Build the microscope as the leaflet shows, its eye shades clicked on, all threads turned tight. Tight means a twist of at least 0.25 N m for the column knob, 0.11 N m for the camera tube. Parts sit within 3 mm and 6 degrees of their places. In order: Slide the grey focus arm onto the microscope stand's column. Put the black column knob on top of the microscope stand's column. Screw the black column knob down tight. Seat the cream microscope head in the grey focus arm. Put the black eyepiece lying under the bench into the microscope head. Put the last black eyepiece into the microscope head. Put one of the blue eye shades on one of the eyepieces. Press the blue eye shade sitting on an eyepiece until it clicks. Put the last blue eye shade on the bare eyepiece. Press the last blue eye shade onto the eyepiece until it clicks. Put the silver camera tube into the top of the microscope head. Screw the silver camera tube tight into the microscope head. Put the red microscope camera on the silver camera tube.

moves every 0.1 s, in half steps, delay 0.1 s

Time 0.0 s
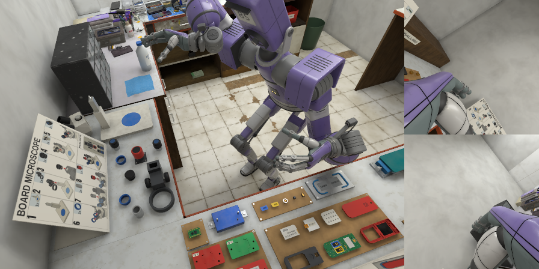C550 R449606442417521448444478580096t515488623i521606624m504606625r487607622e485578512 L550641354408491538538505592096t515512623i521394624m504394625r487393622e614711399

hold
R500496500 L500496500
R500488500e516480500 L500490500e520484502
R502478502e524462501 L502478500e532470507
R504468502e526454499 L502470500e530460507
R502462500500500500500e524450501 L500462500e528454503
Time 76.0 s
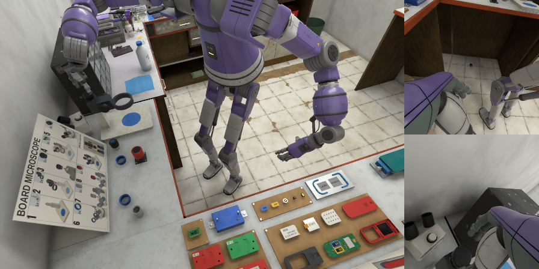C550 R367642442500600499422500563057t515511624i523583626m506582625r490540566e389579500 L584722412491577563580468550096t515512623i521394624m504394625r487393622e600625440

Rt500495501i500507499m500503500r500500501
Rt499479499i500524495m500516498r499501515
Rt498465492i499538487m499533492r497525542
Rt500462484i498537484m498541485r496561546
Rt501472483i498525486m498529487r497588521
Rt500486489m499517490r500568498
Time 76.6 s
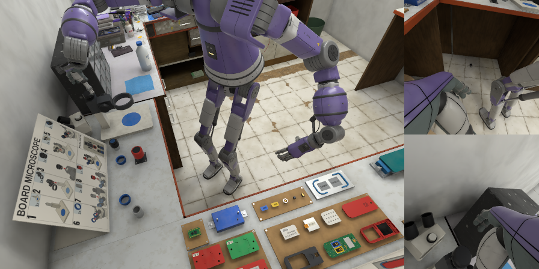C550 R367642442500600499422500563096t514473615i522623612m505619615r487578614e389579500 L584722412491577563580468550096t515512623i521394624m504394625r487393622e600625440

Rt501494494m499507495
Rr501510494
R496504498t501503503i500497503m500497503r500498503
R480518494496506496500t500510508i500491507m500490508r500491508
R460536489490510492500t500512509i500487510m500488510r500488510e500508492
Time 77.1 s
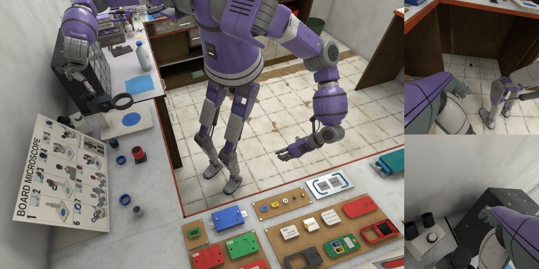C550 R367643442500600499423501563096t515465608i521628609m504628610r487628607e389579499 L584722412491577563580468550096t515512623i521394624m504394625r487393622e600625440

R438552485484516490500t500511507i500487509m500488509r500487509
R424564480480518490500t500507505i500495504m500495504r500494504
R420570478480520488500t500504503i500496503m500495503r500496502
R422568478480520488500t500503502i500497502
R434556481482516492500t500500501i500497501
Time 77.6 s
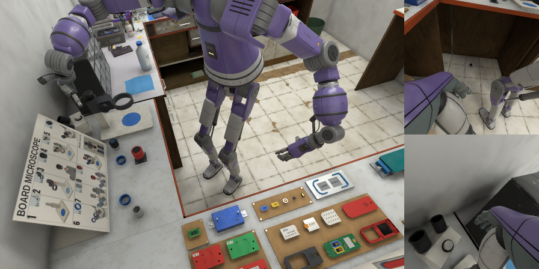C550 R349658436510598484435519573096t515479618i521615619m504615620r487615617e390587491 L584722412491577563580468550096t515512623i521394624m504394625r487393622e600625440

R448544487486512494500t500507502i500490504m500494502r500499501
R472524493t500497498i500500501m500499500
Rt500500499i500502500m500501500
Rt500498499
Ri500501499
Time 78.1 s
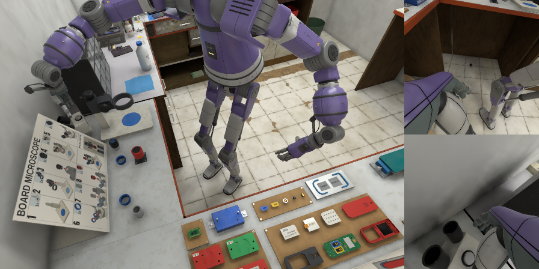C550 R340666433513596475441528576096t515480618i521612621m504613622r487614618e391591485 L584722412491577563580468550096t515512623i521394624m504394625r487393622e600625440

R500504500
R500522500
R500542500500502500500
R500558500
R500566500500500502500e508528478
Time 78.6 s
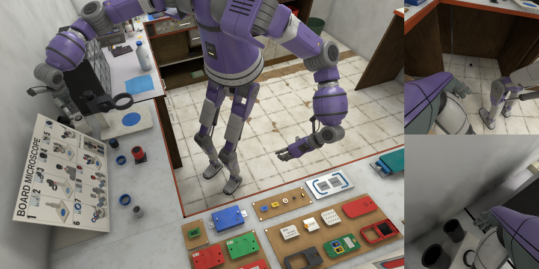C550 R340672433513596475442528576096t515481619i521613620m504613622r487614618e392596483 L584722412491577563580468550096t515512623i521394624m504394625r487393622e600625440

R500556500
R500540500
R500522500
hold
R500500500
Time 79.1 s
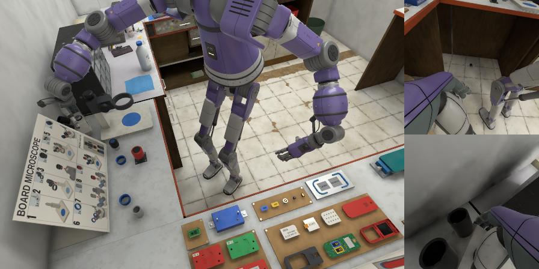C550 R340684433512596475441527576096t515481619i521613620m504613622r487614618e394600479 L584722412491577563580468550096t515512623i521394624m504394625r487393622e600625441

hold
Rt500502502i500497502m500497502r500497502
Rt500507504i500492504m500491503r500491504
Rt500511505i500488505m500487503r500487503
Rt500512504i500488503m500488502r500487502
Rt500511502i500491501m500490501r500489500
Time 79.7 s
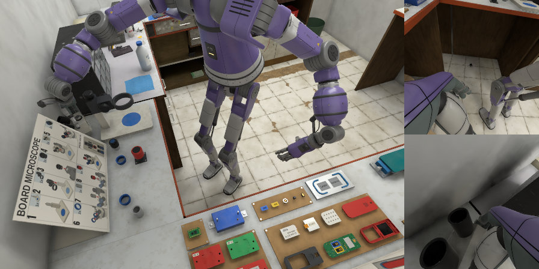C550 R340684433512596475441527576096t515488623i521603625m504603625r487602621e394600479 L584722412491577563580468550096t515512623i521394624m504394625r487393622e600625441

Rt500508502i500493502m500496501r500498500
Rt500530504i499482504m500491501r500496501
Rt501551501i499471503m500486501r500493501
Rt502558498i499468502m500484500r501491501
Rt502560498i499465500m501480499r501492501
